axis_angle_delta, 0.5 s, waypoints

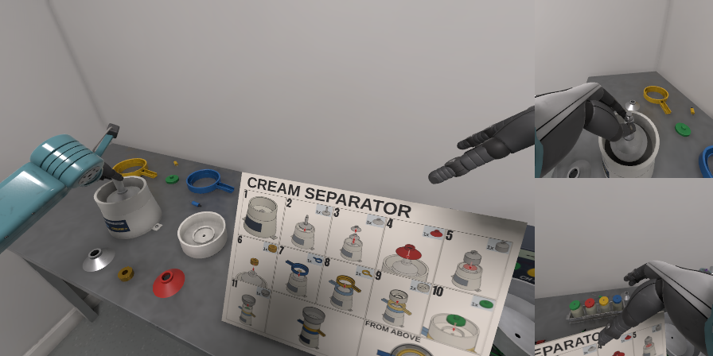R 467 -212 341, 44 44 -78, 71 -71 1, 96, tips 15 -12 123, 21 106 124, 4 106 125. L 608 457 163, 64 -5 -77, -9 -100 -1, 3, tips 16 -35 124, 15 -62 125, 6 -45 63. Base. Head 6 35. Camera 196 10 483, 81 9 -57, 11 -99 0

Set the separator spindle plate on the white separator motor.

right position: 0.0 0.0 0.0; rotation: 0.16 -0.34 0.93 0.8
left position: 0.0 0.0 -0.3; rotation: 0.01 -0.01 -1.00 10.9; gripper: 0.0; thumb: 0.2 -1.4 -0.5; index: 0.2 1.4 -0.5; middle: 0.0 0.0 0.0
base: -0.1 0.0 0.0
head: 0.1 0.0
